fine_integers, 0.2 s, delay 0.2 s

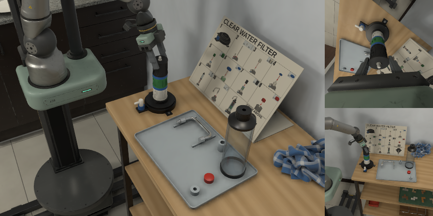R 329 350 197, 28 20 -94, -58 82 1, 55. Base. Camera 1289 -148 906, -67 35 -65, 47 88 0
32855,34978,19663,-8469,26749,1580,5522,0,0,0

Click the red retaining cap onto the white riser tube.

32851,34979,20060,-8473,26737,1553,6922,3,16,0
